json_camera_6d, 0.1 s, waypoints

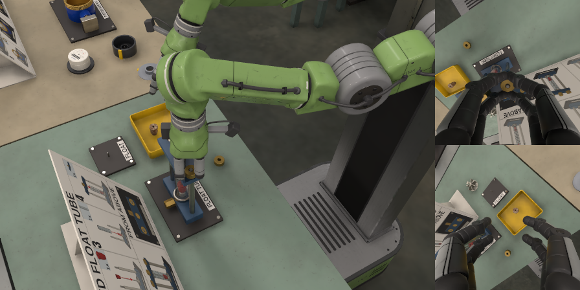R -120 -139 1090, -36 71 61, 23 -56 79, 54, tips 18 -35 146, 18 35 146, -18 35 147, -18 -35 147. L -53 48 927, -2 61 79, 1 79 -61, 0, tips 19 5 146, 18 -6 146, -18 -5 146, -18 6 146. Base. Camera 962, 2 -61 -79
{"right": {"position": [-0.120, -0.139, 1.090], "rotation": [-0.904, -0.426, -0.043, 0.228, -0.564, 0.794], "gripper": 0.054, "thumb": [0.018, -0.035, 0.146], "index": [0.018, 0.035, 0.146], "middle": [-0.018, 0.035, 0.147], "ring": [-0.018, -0.035, 0.147]}, "left": {"position": [-0.053, 0.048, 0.927], "rotation": [1.000, 0.002, 0.022, 0.012, 0.792, -0.611], "gripper": 0.000, "thumb": [0.019, 0.005, 0.146], "index": [0.018, -0.006, 0.146], "middle": [-0.018, -0.005, 0.146], "ring": [-0.018, 0.006, 0.146]}, "base": [0.000, 0.000, 0.000]}

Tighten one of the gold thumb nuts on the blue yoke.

{"right": {"position": [-0.121, -0.139, 1.090], "rotation": [-0.904, -0.426, -0.043, 0.228, -0.564, 0.794], "gripper": 0.053, "thumb": [0.018, -0.034, 0.146], "index": [0.018, 0.034, 0.146], "middle": [-0.018, 0.035, 0.147], "ring": [-0.018, -0.036, 0.147]}, "left": {"position": [-0.053, 0.048, 0.926], "rotation": [0.605, 0.638, -0.476, -0.796, 0.466, -0.386], "gripper": 0.000, "thumb": [0.019, -0.008, 0.139], "index": [0.018, 0.014, 0.135], "middle": [-0.018, 0.014, 0.136], "ring": [-0.018, -0.014, 0.135]}, "base": [0.000, 0.000, 0.000]}
